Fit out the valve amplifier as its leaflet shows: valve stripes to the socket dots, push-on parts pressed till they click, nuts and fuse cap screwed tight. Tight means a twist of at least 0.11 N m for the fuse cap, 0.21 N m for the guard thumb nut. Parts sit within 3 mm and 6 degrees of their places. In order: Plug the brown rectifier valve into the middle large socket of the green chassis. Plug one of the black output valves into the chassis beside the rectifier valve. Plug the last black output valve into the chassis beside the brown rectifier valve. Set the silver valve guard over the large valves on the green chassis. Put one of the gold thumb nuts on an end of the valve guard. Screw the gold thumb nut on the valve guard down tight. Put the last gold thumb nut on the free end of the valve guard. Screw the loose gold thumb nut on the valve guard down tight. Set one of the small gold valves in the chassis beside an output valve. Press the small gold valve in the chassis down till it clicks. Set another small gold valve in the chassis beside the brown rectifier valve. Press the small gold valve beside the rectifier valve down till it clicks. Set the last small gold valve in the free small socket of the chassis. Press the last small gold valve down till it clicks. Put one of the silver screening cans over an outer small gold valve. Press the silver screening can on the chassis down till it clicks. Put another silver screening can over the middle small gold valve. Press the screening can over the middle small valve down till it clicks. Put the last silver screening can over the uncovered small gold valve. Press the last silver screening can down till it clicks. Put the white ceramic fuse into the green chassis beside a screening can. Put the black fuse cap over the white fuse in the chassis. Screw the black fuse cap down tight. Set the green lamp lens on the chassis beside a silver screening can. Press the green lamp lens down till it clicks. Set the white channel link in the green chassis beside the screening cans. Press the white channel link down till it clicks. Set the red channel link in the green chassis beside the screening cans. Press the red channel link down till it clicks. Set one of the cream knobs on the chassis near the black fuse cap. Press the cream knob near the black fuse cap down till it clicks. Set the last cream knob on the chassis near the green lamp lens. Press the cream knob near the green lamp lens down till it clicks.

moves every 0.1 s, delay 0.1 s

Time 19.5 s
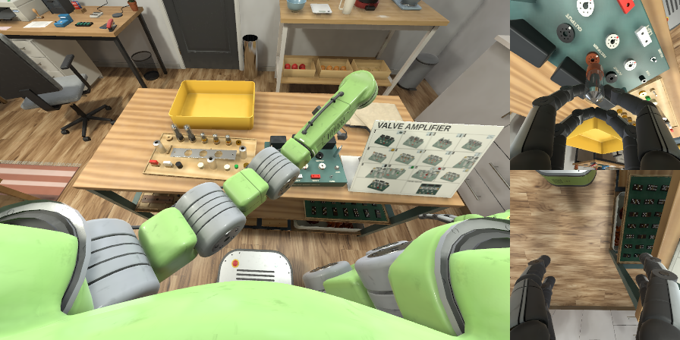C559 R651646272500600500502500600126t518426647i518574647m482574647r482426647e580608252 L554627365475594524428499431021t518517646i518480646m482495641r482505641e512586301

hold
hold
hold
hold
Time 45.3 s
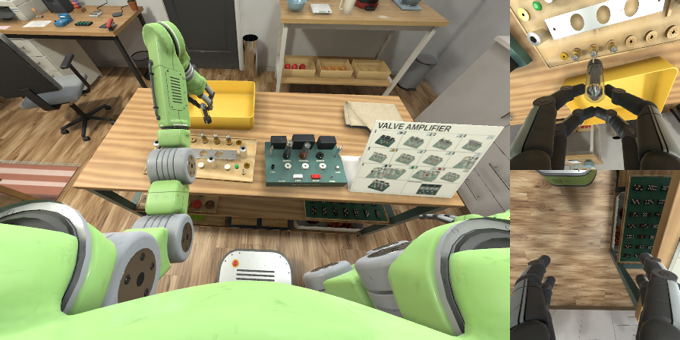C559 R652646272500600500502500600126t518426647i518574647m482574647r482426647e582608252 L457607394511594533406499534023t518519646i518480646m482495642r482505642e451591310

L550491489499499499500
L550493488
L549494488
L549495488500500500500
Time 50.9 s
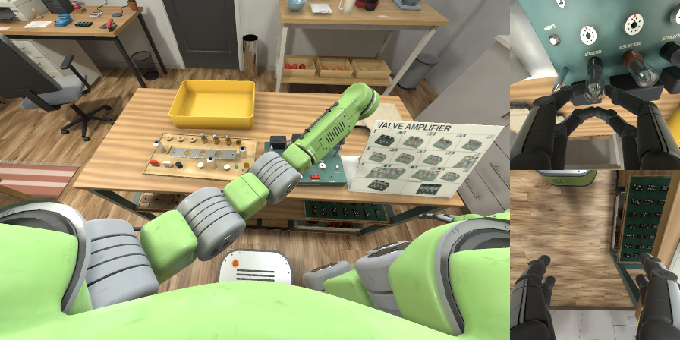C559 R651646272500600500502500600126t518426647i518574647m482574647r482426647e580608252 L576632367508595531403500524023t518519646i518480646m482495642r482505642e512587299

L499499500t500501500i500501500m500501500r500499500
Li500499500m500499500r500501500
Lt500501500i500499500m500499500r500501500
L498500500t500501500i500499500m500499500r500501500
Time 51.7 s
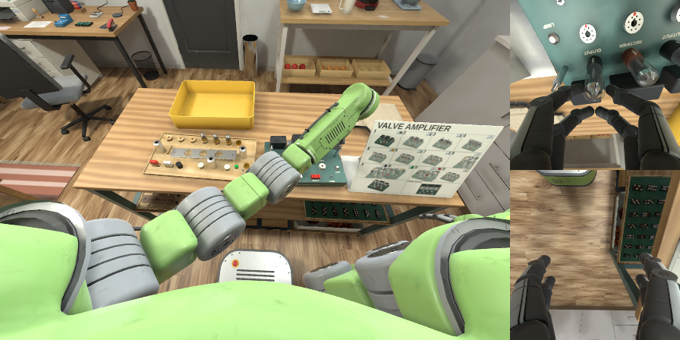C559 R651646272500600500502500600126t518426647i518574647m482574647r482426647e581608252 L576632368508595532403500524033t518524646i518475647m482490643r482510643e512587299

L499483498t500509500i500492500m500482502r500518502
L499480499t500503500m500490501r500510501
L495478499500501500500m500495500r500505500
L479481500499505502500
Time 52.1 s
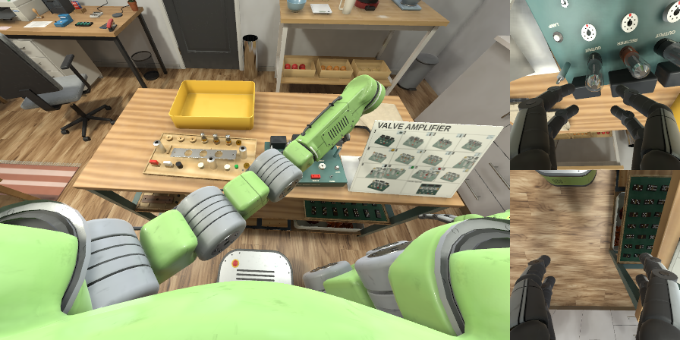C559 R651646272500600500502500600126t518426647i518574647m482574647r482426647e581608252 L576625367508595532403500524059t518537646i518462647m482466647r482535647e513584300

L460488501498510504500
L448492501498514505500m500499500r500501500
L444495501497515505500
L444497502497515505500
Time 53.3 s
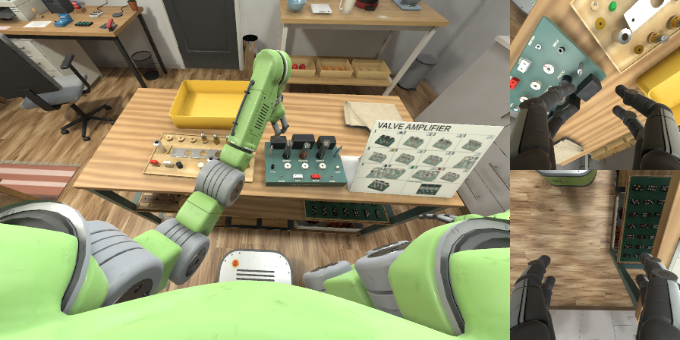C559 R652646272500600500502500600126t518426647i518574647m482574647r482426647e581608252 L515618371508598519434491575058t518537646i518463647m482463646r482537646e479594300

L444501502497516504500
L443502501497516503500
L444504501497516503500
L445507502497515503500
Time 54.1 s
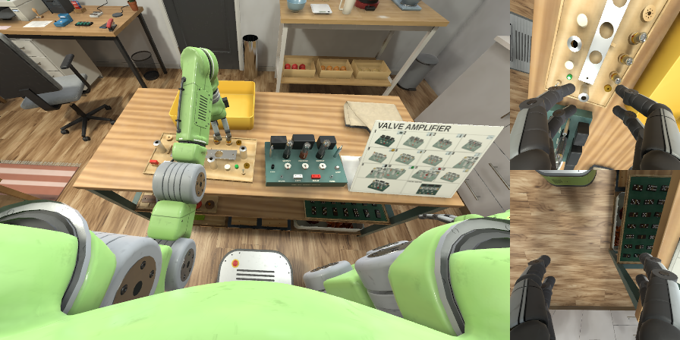C559 R652646272500600500502500600126t518426647i518574647m482574647r482426647e581608252 L468622373506600507476495597058t518537646i518463647m482463646r482537646e457589298

L450522501498514501500
L453527501498513501500
L456531501498512501500
Re500501500 L465534501499510501500e487504502
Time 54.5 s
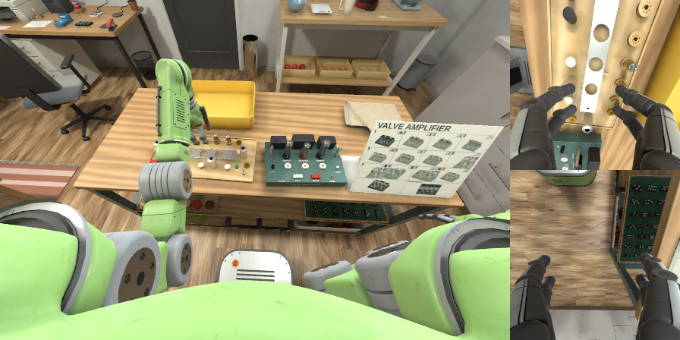C559 R652646272500600500502500600126t518426647i518574647m482574647r482426647e582608252 L447632374506600502498498600058t518537646i518463647m482463646r482537646e449591299

L474535501499507501500
L484536500500504501500
L491535499501502500500
L496521499501501500500
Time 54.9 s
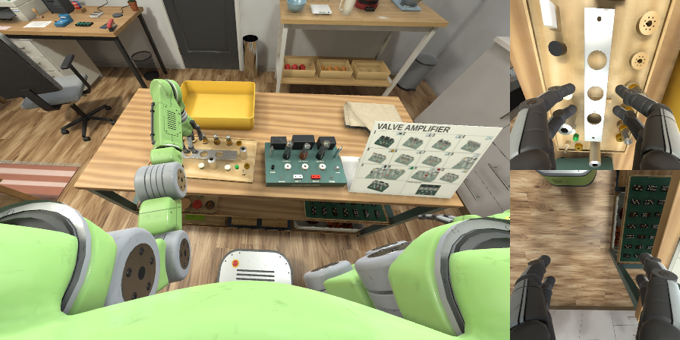C559 R652647272500600500502500600126t518426647i518574647m482574647r482426647e582609252 L435648375505600498509501600058t518537646i518463647m482463646r482537646e444595300

L499507499
hold
hold
hold
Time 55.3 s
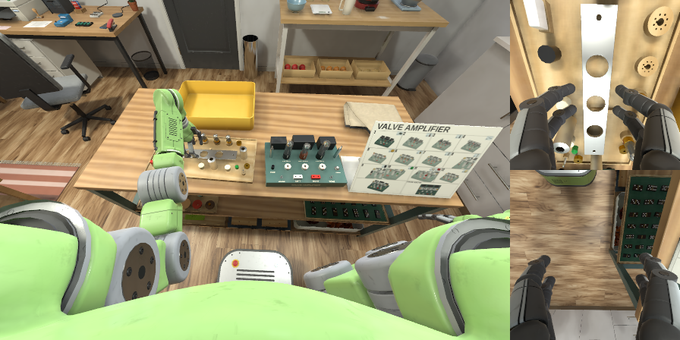C559 R652647272500600500502500600126t518426647i518574647m482574647r482426647e582609252 L434654375505600499510501599058t518537646i518463647m482463646r482537646e444599300

hold
hold
L500500499
hold
L500499499
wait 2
L500509500
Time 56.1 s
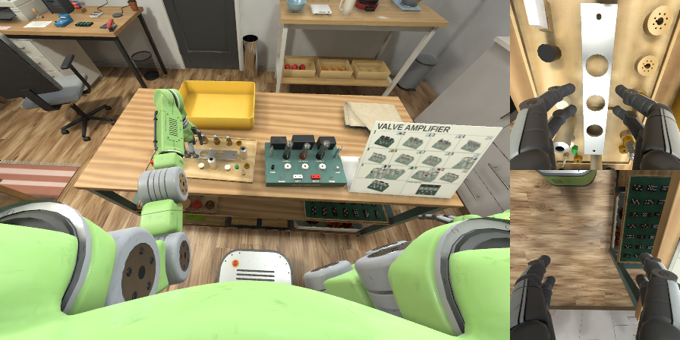C559 R652647272500600500502500600126t518426647i518574647m482574647r482426647e582609252 L434654375505600499510500599058t518537646i518463647m482463646r482537646e444599300

L500518501
L500519501
L500513500
L500509499
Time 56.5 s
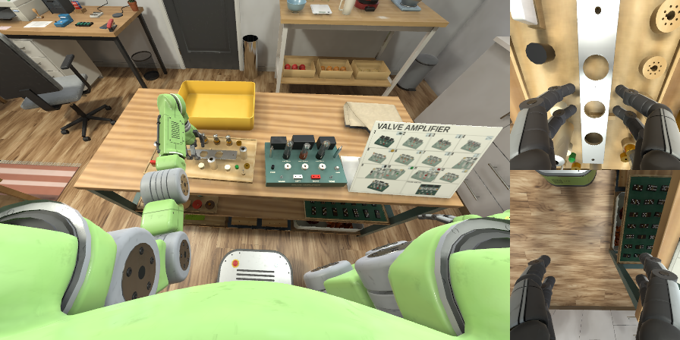C559 R652647272500600500502500600126t518426647i518574647m482574647r482426647e582609252 L434660376505600499510501599058t518537646i518463647m482463646r482537646e444601300

L499506498
L499502499
hold
hold
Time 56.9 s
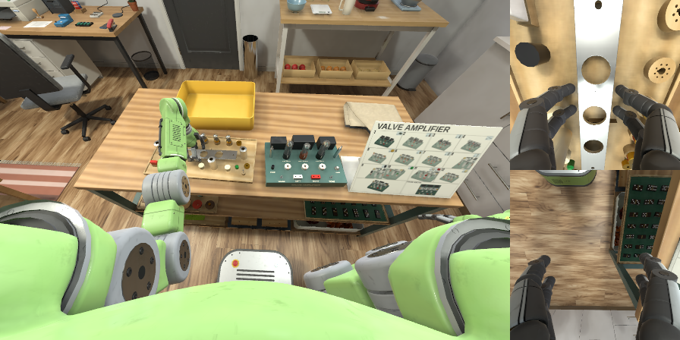C559 R652647272500600500502500600126t518426647i518574647m482574647r482426647e582609252 L434663376505600499510500599058t518537646i518463647m482463646r482537646e444603300

Lt500495500i500505500m500505500r500495500
hold
Lt500495500i500505500m500505500r500495500
Lt500495500i500505500m500505500r500495500
Lt500499500i500501500m500501500r500499500
Lt500494499i500510498m500510498r500490498
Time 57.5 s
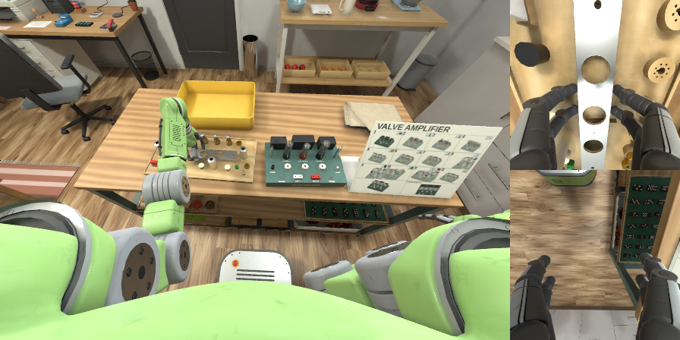C559 R652647272500600500502500600126t518426647i518574647m482574647r482426647e582609252 L434663376505600499510500599048t518532647i518468647m482468646r482532646e444603300

Lt500488497i500519495m500519495r500481495
Lt500483496i500525493m500525493r500476493
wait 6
L499498499
L499496499
L500491499
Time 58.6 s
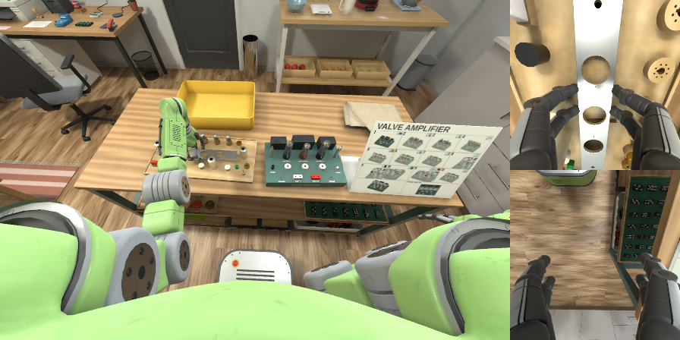C559 R652647272500600500502500600126t518426647i518574647m482574647r482426647e582609252 L434663375505600499510500599046t518531646i518469646m482469646r482531646e444603300

L500486499
L500481499
L500476499
L500479499
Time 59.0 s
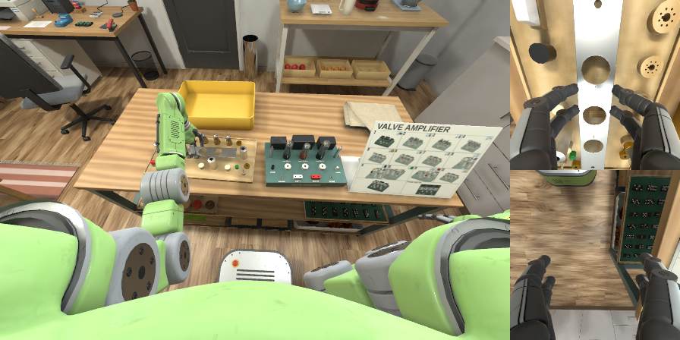C559 R652647272500600500502500600126t518426647i518574647m482574647r482426647e582609252 L434656375505600499510500599046t518531646i518469646m482469646r482531646e444601300

hold
L499497500
hold
L499499499
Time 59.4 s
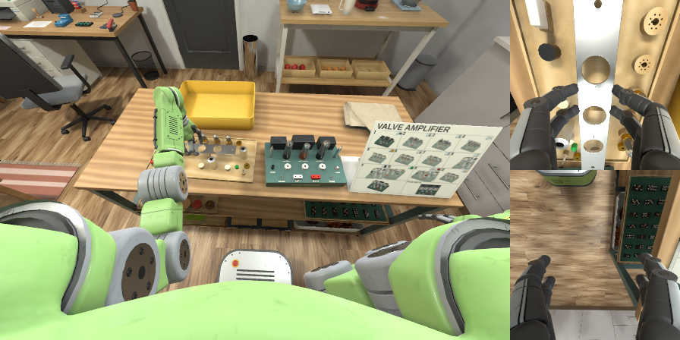C559 R652647272500600500502500600126t518426647i518574647m482574647r482426647e582609252 L434652376505600499510500599046t518531646i518469646m482469646r482531646e444598300

L502490498
L505473498
L512461498
L522459497
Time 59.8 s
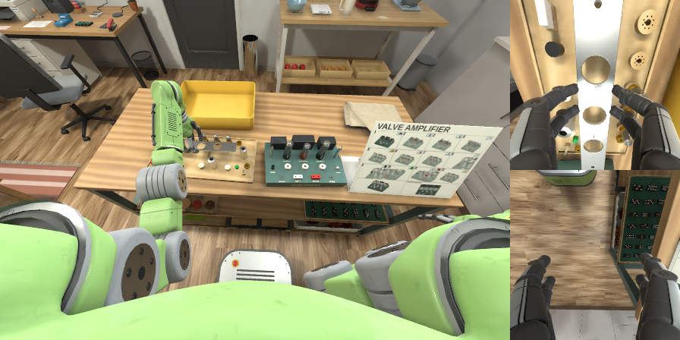C559 R652647272500600500502500600126t518426647i518574647m482574647r482426647e582609252 L436645375505600499510500599046t518531646i518469646m482469646r482531646e444596300

L531463496
L538468495499499500500
L543472495
L546477495500499500500
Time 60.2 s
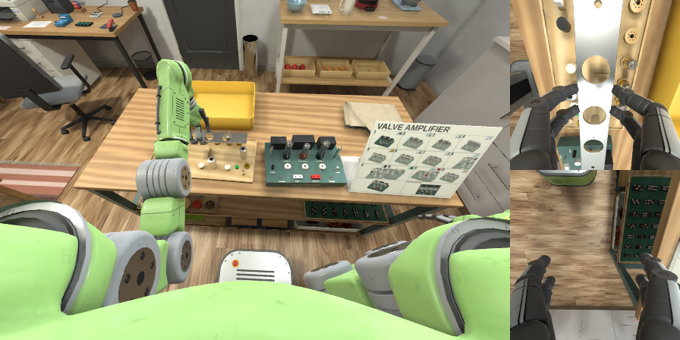C559 R652647272500600500502500600126t518426647i518574647m482574647r482426647e582609252 L450630374505600499509500600046t518531646i518469646m482469646r482531646e449588300

L548481495500499501500
L549485494
L550488494500499500500
L550492494
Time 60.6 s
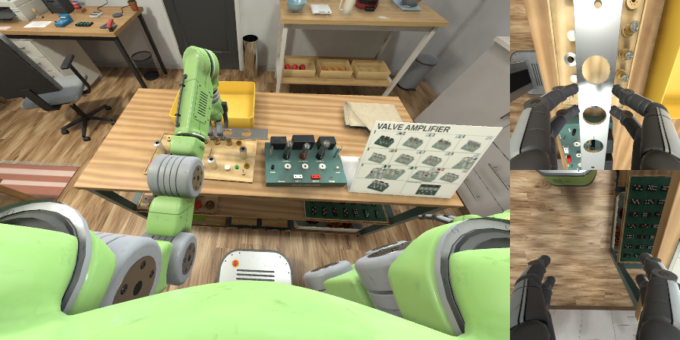C559 R652647272500600500502500600126t518426647i518574647m482574647r482426647e581609252 L471623372503600500508500600046t518531646i518469646m482469646r482531646e458584299

L551494494500499500500
L551496494500499500500
L550498494500499500500
L550499494500499500500
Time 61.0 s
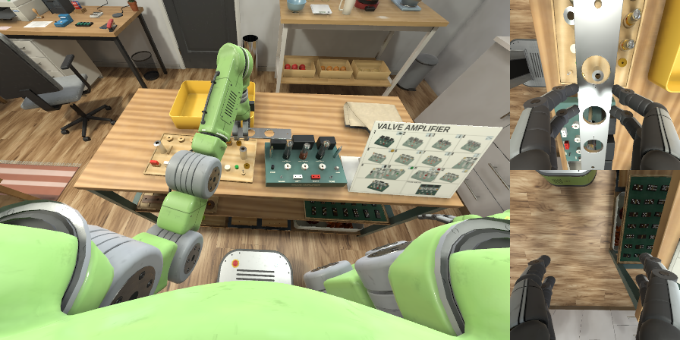C559 R652647272500600500502500600126t518426647i518574647m482574647r482426647e581609252 L494621369502600499506500600046t518531646i518469646m482469646r482531646e468583300

L550499494500499500500
L550500494500499499500
L550500494500499499500
L550500494501498500500
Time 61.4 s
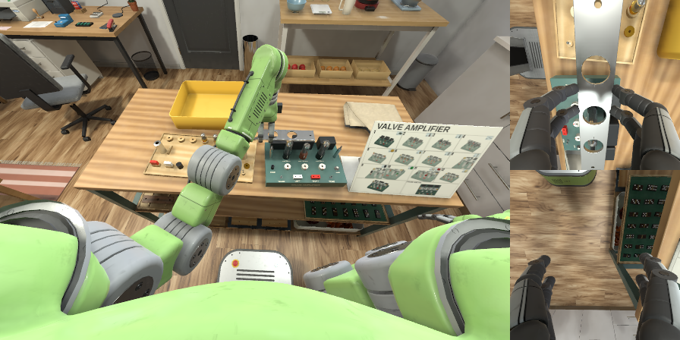C559 R652647272500600500502500600126t518426647i518574647m482574647r482426647e581609252 L516622367501600499505501600046t518531646i518469646m482469646r482531646e479582302

L551501495
L550501495
L548503495501499499500
L544506495
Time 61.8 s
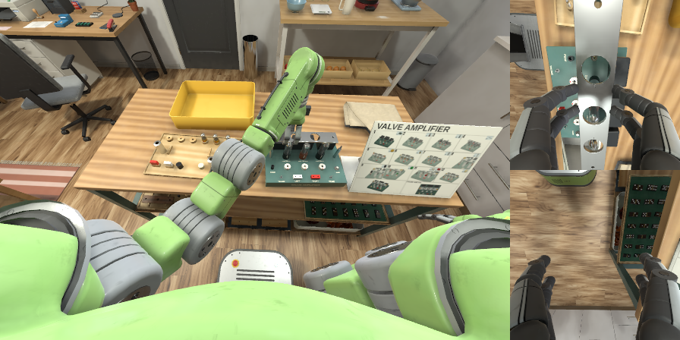C559 R652647272500600500502500600126t518426647i518574647m482574647r482426647e581609252 L538623364500600499503501600046t518531646i518469646m482469646r482531646e492581305

L532506496501499499500
L514502497
hold
hold
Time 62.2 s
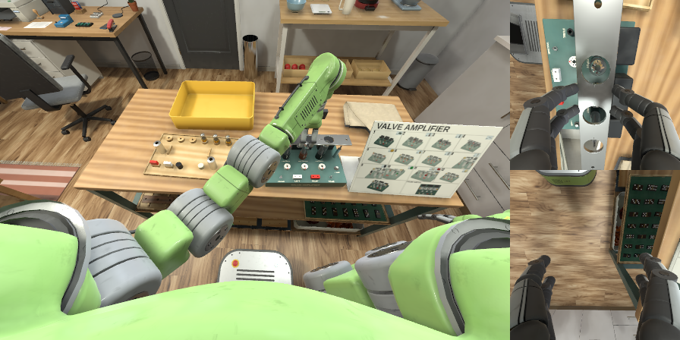C559 R651647272500600500502500600126t518426647i518574647m482574647r482426647e580609252 L549625363499600499501501600046t518531646i518469646m482469646r482531646e501580306

hold
hold
hold
L498499499
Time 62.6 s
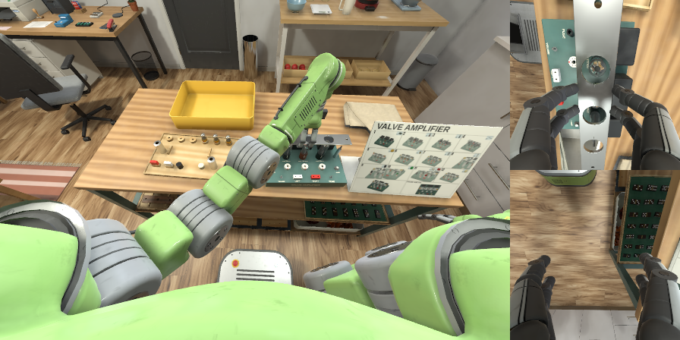C559 R652647272500600500502500600126t518426647i518574647m482574647r482426647e581609252 L550625363500600500502500600046t518531646i518469646m482469646r482531646e501581306

hold
L498498499
hold
hold
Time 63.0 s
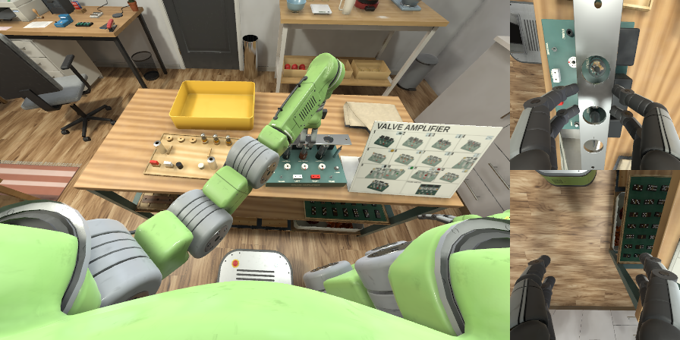C559 R651647272500600500502500600126t518426647i518574647m482574647r482426647e581609252 L549625363500600500502500600046t518531646i518469646m482469646r482531646e500581306

L500503500
L500508501
L499512500499500499500
L499513499
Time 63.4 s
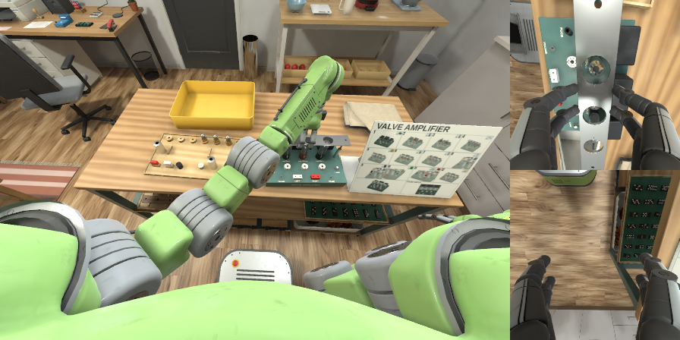C559 R651647272500600500502500600126t518426647i518574647m482574647r482426647e581609252 L550627364500600500502500600046t518531646i518469646m482469646r482531646e501582306

L499513499
L499511499
L498506498
hold
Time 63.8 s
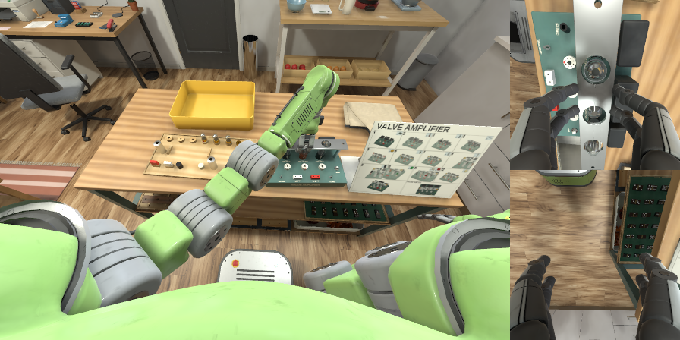C559 R651647272500600500502500600126t518426647i518574647m482574647r482426647e581609252 L550633364500600499502501600046t518531646i518469646m482469646r482531646e500585307

hold
L499498499
hold
L499499499501500500500
L499501499
L499503499
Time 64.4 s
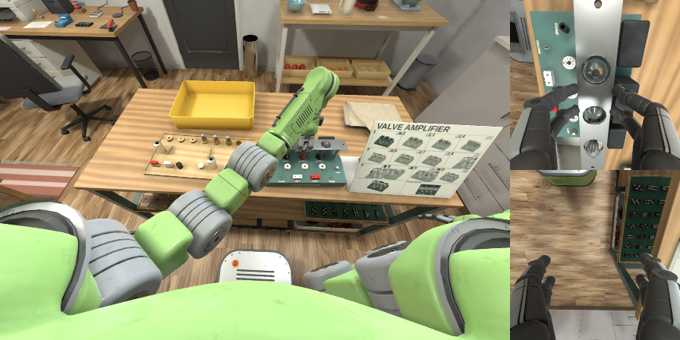C559 R651647272500600500502500600126t518426647i518574647m482574647r482426647e581609252 L550634364500600499502501600046t518531646i518469646m482469646r482531646e500586306

L499504499t500484495m500523494
L499505498
L499506498
L498507499
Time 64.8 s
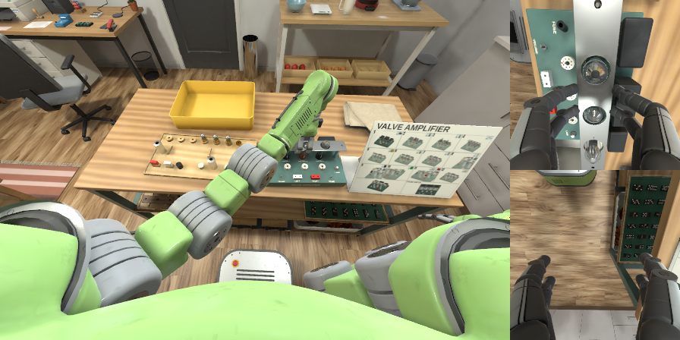C559 R651647272500600500502500600126t518426647i518574647m482574647r482426647e581609252 L550636364500600500502500600046t518531646i518469646m482469646r482531646e500587306

L498506499
L499505499
L499503499
L499501499
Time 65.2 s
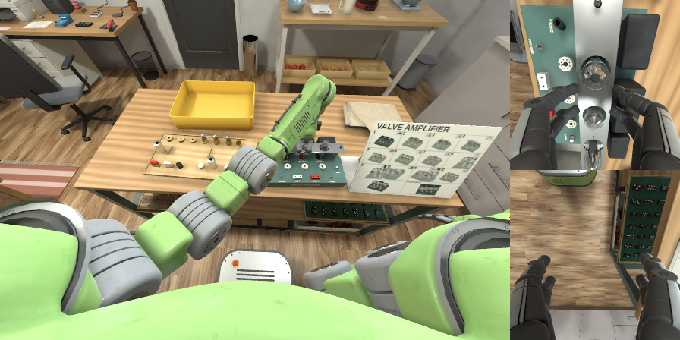C559 R651647272500600500502500600126t518426647i518574647m482574647r482426647e581609252 L550639364500600499502501600046t518531646i518469646m482469646r482531646e500589306

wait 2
Lt500492499i500512498m500512498r500488498
L498500499t500499500i500501500m500501500r500499500
Lt500501500i500499500m500499500r500501500
Lt500502500i500499500m500499500r500502500
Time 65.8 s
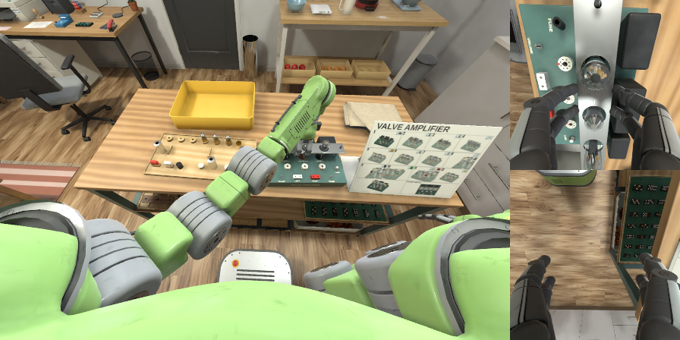C559 R651647272500600500502500600126t518426647i518574647m482574647r482426647e581609252 L550639364500600500502500600048t518531646i518468647m482468647r482531646e500590306

L499500499t500503500i500499500m500499500r500503500
hold
Lt500503500r500503500
Lt500503500r500503500
Lt500504500r500504500
hold
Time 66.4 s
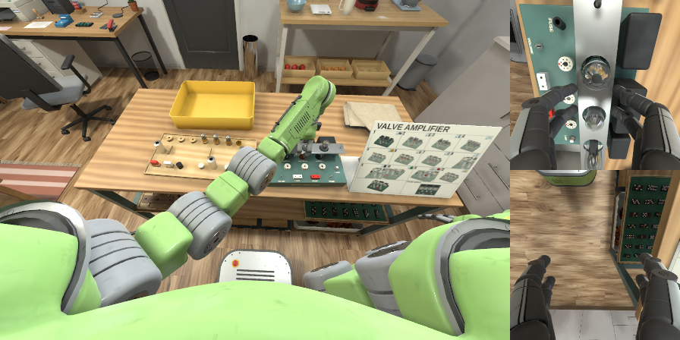C559 R652647273500600500502500600126t518426647i518574647m482574647r482426647e581609253 L550640364500600500502500600051t518532646i518466647m482466647r482532646e500590306

Lr500504501
L498499500t500504501r500505501
L498497500t500505501
L499496500
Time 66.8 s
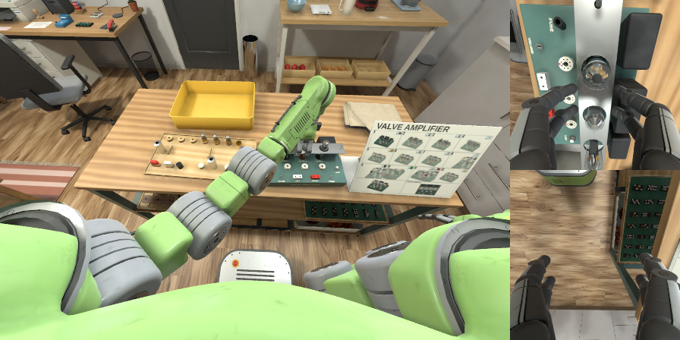C559 R652647273500600500502500600126t518426647i518574647m482574647r482426647e581609253 L550639364500600500502500600052t518533646i518466647m482466647r482533646e500590306

L499492500
L499487499
L499481498t500500501i500499500r500499500
L499475498t500498500
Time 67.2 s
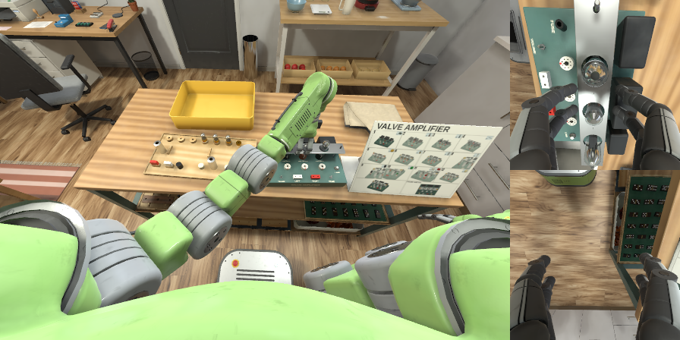C559 R651647272500600500502500600126t518426647i518574647m482574647r482426647e581609252 L550636364500600500501500600056t518537646i518466647m482466647r482537647e500588306

L493469501501498500500r500498500
L482466506501495499500m500499500
L469469512501490498500
L459477518502486498500
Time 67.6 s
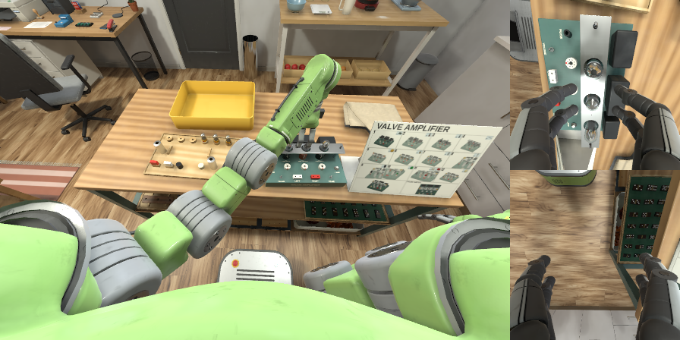C559 R651647272500600500502500600126t518426647i518574647m482574647r482426647e581609252 L547624365501600501498499600055t518535647i518465647m482465647r482536647e498582307

L453484521502484498500
L450489521501483497500
L450494521501483497500
L450498521502483497500
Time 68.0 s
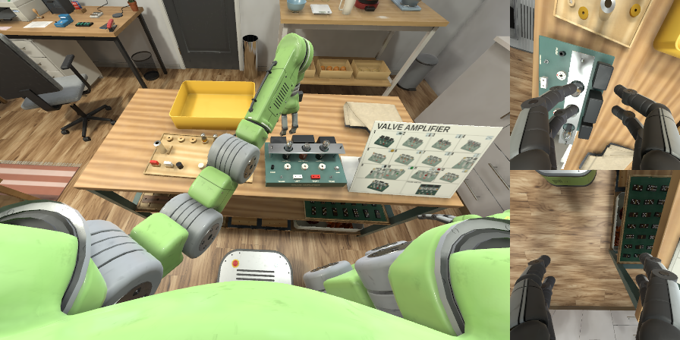C559 R652647272500600500502500600126t518426647i518574647m482574647r482426647e581609252 L528616374505600504475497597054t518535647i518465647m482465647r482535647e488582310

L451503521502484497500
L452509521501484497500
L454518520501484497500
L458525519501485497500
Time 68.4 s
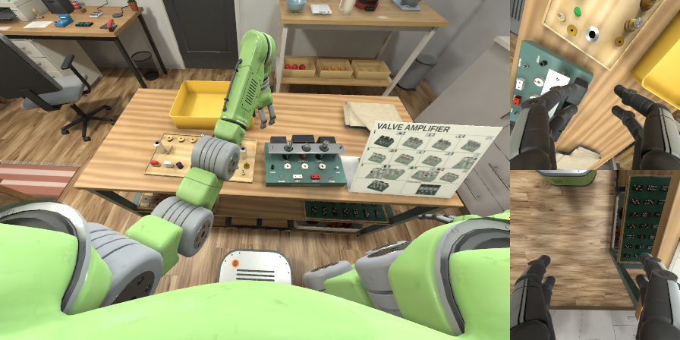C559 R652647272500600500502500600126t518426647i518574647m482574647r482426647e581609252 L508618385508599508452497588054t518535647i518465647m482465647r482535647e477587313

L462533516501487497500
L468539513501490497500
L475542510501492498500
L483540507501494499500
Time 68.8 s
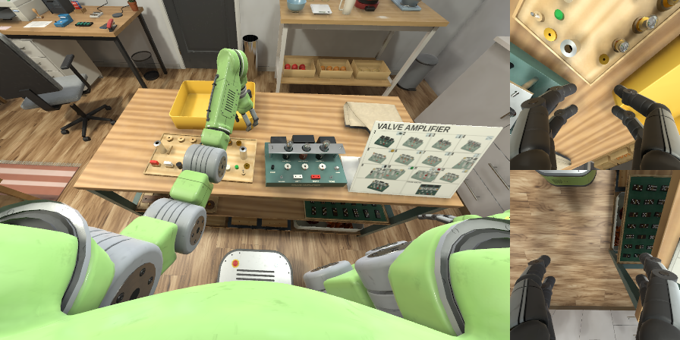C559 R652647272500600500502500600126t518426647i518574647m482574647r482426647e581609252 L492632392511599510436499577054t518535647i518465647m482465647r482535647e468597315

L489539504501496499500
L494538501
L497529500
L499514499
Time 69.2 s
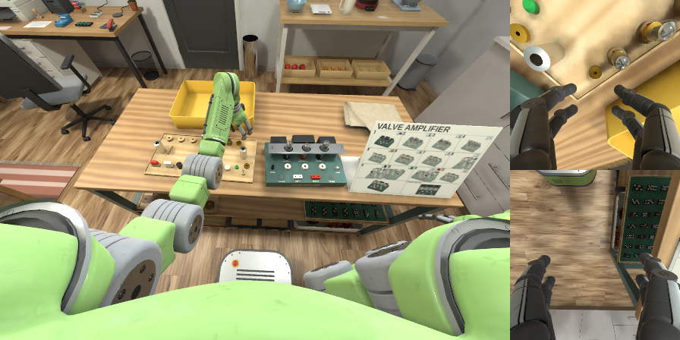C559 R652647272500600500502500600126t518426647i518574647m482574647r482426647e581609252 L487649395512599511431500572054t518535647i518465647m482465647r482535647e465606314

hold
L499499499501500500500
L499499499
L499505498t500495500i500505500m500505500r500495500
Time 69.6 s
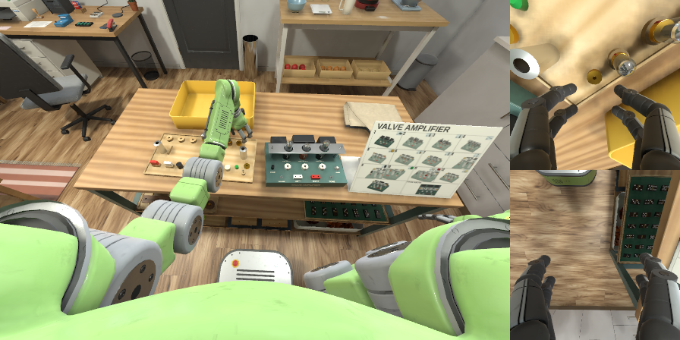C559 R652647272500600500502500600126t518426647i518574647m482574647r482426647e581609252 L486653395512599512431499572054t518535647i518465647m482465647r482535647e464608313

L499514497
L499518497500499499500t500495500i500505500m500505500r500495500
L499514498t500495500i500505500m500505500r500495500
L499509499t500492498i500511497m500511497r500489497
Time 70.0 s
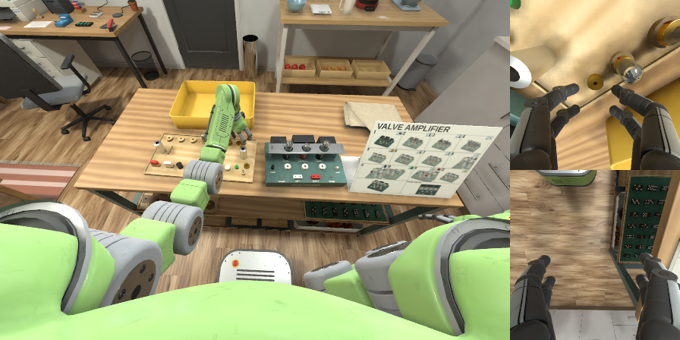C559 R652647272500600500502500600126t518426647i518574647m482574647r482426647e581609252 L486658395512598512431500572046t518531647i518469647m482469647r482531647e464610312

L499507499t500498500i500503500m500502500r500498500
L499504499t500495499i500509498m500508498r500492498
Lt500502501i500497501m500497501r500503501
hold
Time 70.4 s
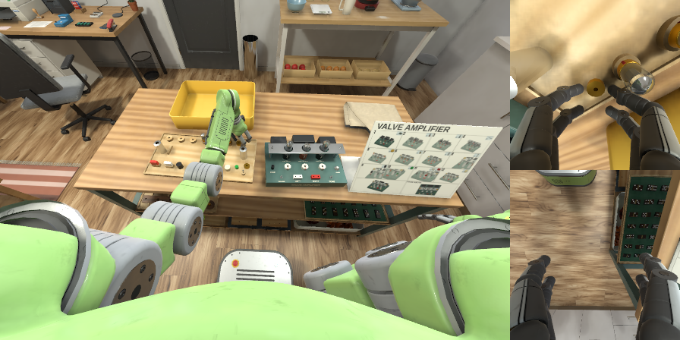C559 R652647272500600500502500600126t518426647i518574647m482574647r482426647e581609252 L486662394513598512430500572034t518526646i518476646m482475646r482525646e464611312

hold
Lt500496501i500504501m500504501r500496501
Lt500494500i500504500m500504500r500494500
Lt500495500i500505500m500505500r500495500
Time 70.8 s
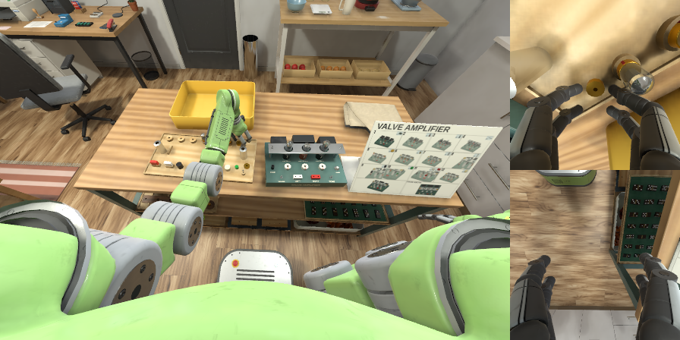C559 R652647272500600500502500600126t518426647i518574647m482574647r482426647e581609252 L486662395513598512430500572036t518526647i518474647m482474646r482526646e464611312

Lt500494500i500506500m500505500r500495500
Lm500505500r500495500
Lt500499500i500501500m500501500r500499500
Lt500495498i500508497m500507498r500493498
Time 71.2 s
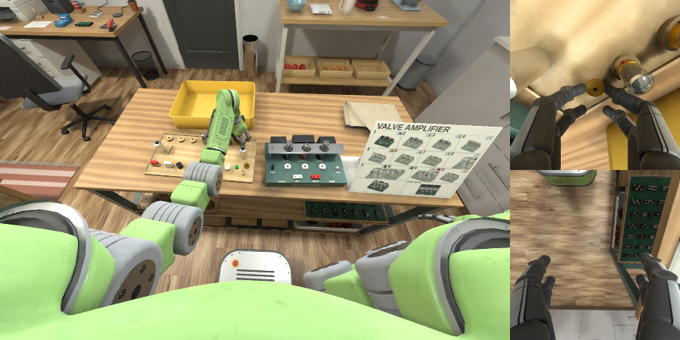C559 R652647272500600500502500600126t518426647i518574647m482574647r482426647e581609252 L486662395513598512430500572024t518520647i518480647m482480647r482519647e464611312

Lt500490496i500515494m500513495r500487495
Lt500487494i500519492m500516493r500484493
hold
Lt500486495i500519493m500508497r500492497
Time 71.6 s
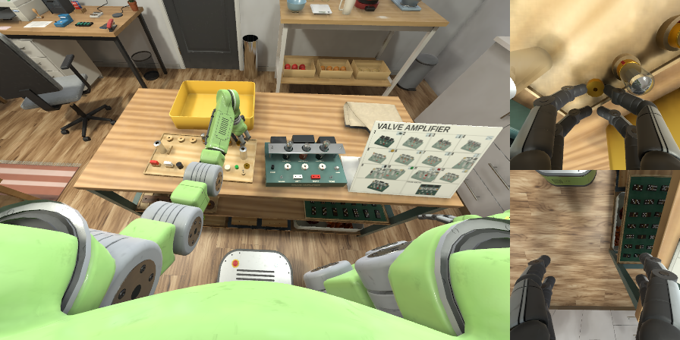C559 R652647272500600500502500600126t518426647i518574647m482574647r482426647e581609252 L486662395513598512430500572021t518519646i518481646m482491643r482508643e464611312

Lt500487496m500505499r500495499
L499497499t500486495i500520492m500506498r500494498
L499492499t500487495i500519493m500505498r500495498
L499484499t500489496i500517494m500503499r500497499
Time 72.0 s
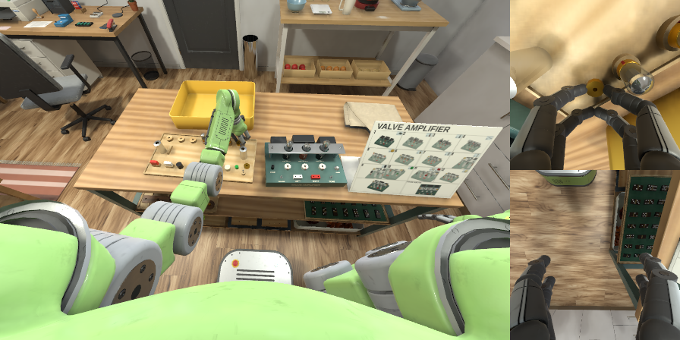C559 R652647272500600500502500600126t518426647i518574647m482574647r482426647e581609252 L486661395513598512430500572021t518518646i518481646m482493642r482506642e464611312

L499475499t500490497i500514496m500501500r500499500
L500476499t500491497i500513496m500499500r500501500
L500487498t500492498i500512497m500499501r500502501
Lt500493498i500510497m500497501r500503501
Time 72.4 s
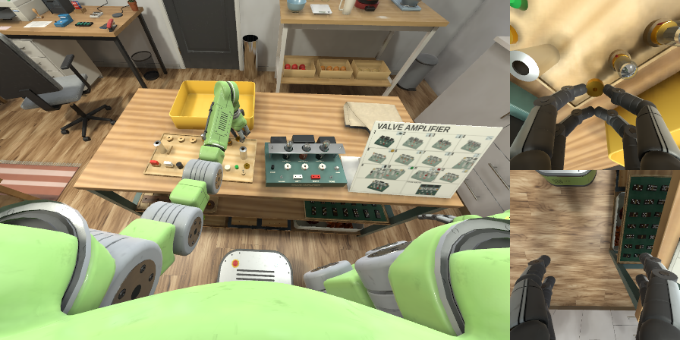C559 R652647272500600500502500600126t518426647i518574647m482574647r482426647e581609252 L486653395513598513430500572021t518518647i518481647m482493643r482507643e464609313

Lt500494498i500509497m500497501r500504501
L499499500t500495498i500508497m500496501r500504501
Lt500496499i500506498m500496502r500504502
hold
